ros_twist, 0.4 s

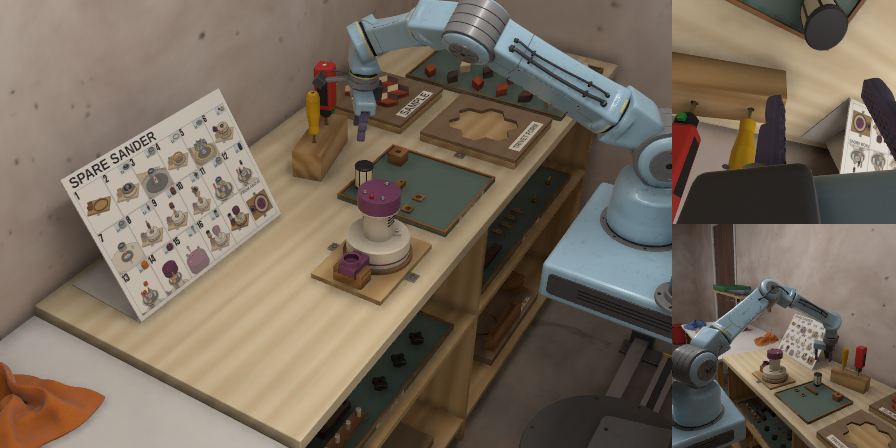R 691 33 981, 8 6 -99, -62 78 0, 57. Base. Camera -187 1470 1948, 44 -67 -60, -84 -54 -1

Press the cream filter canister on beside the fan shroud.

twist: {linear: {x: -0.039, y: 0.026, z: -0.129}, angular: {x: -0.14, y: 0.14, z: 0.26}}
gripper: {position: 0.056}
cmd_vel: {linear: {x: 0.000, y: 0.000}, angular: {z: 0.000}}
